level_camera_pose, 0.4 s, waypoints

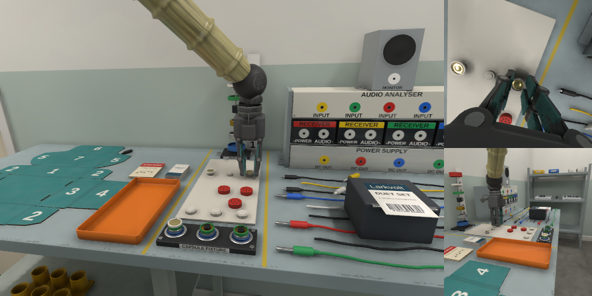R 70 282 677, 1 100 -1, 98 -1 -17, 24. Base. Camera 316, -1 31 95, 100 3 0
R517570419501600499598499483024 B500500500

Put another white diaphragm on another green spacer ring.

R515564413500600499599499483023 B501500500
